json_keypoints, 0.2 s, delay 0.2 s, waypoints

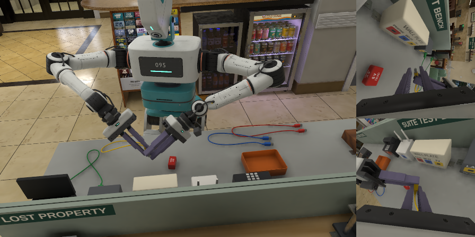R 492 12 102, 7 65 -76, 50 -68 -53, 14. L 510 34 100, 50 -68 -54, 42 -36 84, 28. Base. Camera 1158 304 762, -79 -18 -59, -19 98 -5
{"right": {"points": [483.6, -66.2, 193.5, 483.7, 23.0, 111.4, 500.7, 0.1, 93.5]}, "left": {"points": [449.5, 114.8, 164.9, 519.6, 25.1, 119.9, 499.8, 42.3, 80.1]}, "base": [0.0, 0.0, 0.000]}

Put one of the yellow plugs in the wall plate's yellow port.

{"right": {"points": [483.4, -64.9, 193.7, 489.8, 18.5, 107.0, 499.9, 4.6, 96.7]}, "left": {"points": [424.9, 151.3, 194.5, 492.4, 67.5, 136.3, 469.3, 87.8, 99.9]}, "base": [0.3, 0.1, 0.001]}
